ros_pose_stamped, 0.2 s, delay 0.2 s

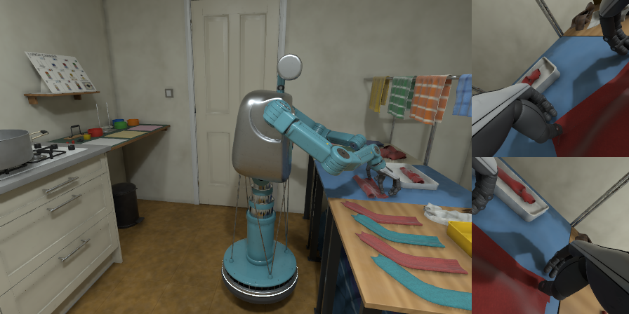R 607 -101 804, 0 0 -100, 100 -6 0, 18, tips 15 30 124, 21 63 125, 4 63 126. L 605 94 803, 0 0 -100, -100 -4 0, 17, tips 15 -30 124, 20 -61 125, 4 -63 125. Base. Camera 102 -1347 1322, -18 94 -29, 98 18 0
right_pose: {position: {x: 0.6069, y: -0.1007, z: 0.8042}, orientation: {x: 0.726, y: 0.687, z: 0.001, w: 0.000}}
right_gripper: {position: 0.0176}
right_thumb: {thumb_x: 0.0152, thumb_y: 0.0302, thumb_z: 0.1243}
right_index: {index_x: 0.0210, index_y: 0.0629, index_z: 0.1250}
right_middle: {middle_x: 0.0042, middle_y: 0.0627, middle_z: 0.1255}
left_pose: {position: {x: 0.6051, y: 0.0936, z: 0.8031}, orientation: {x: -0.721, y: 0.693, z: 0.002, w: 0.000}}
left_gripper: {position: 0.0171}
left_thumb: {thumb_x: 0.0151, thumb_y: -0.0300, thumb_z: 0.1243}
left_index: {index_x: 0.0205, index_y: -0.0614, index_z: 0.1254}
left_middle: {middle_x: 0.0039, middle_y: -0.0628, middle_z: 0.1250}
base: {forward: 0.0000, left: 0.0000, turn_left: 0.000}

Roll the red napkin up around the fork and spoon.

right_pose: {position: {x: 0.6080, y: -0.1000, z: 0.8066}, orientation: {x: 0.726, y: 0.688, z: 0.002, w: 0.000}}
right_gripper: {position: 0.0262}
right_thumb: {thumb_x: 0.0152, thumb_y: 0.0241, thumb_z: 0.1243}
right_index: {index_x: 0.0210, index_y: 0.0696, index_z: 0.1252}
right_middle: {middle_x: 0.0042, middle_y: 0.0692, middle_z: 0.1255}
left_pose: {position: {x: 0.6060, y: 0.0928, z: 0.8048}, orientation: {x: -0.720, y: 0.694, z: 0.001, w: 0.000}}
left_gripper: {position: 0.0262}
left_thumb: {thumb_x: 0.0151, thumb_y: -0.0245, thumb_z: 0.1243}
left_index: {index_x: 0.0214, index_y: -0.0694, index_z: 0.1255}
left_middle: {middle_x: 0.0039, middle_y: -0.0692, middle_z: 0.1250}
base: {forward: -0.0001, left: 0.0000, turn_left: 0.000}
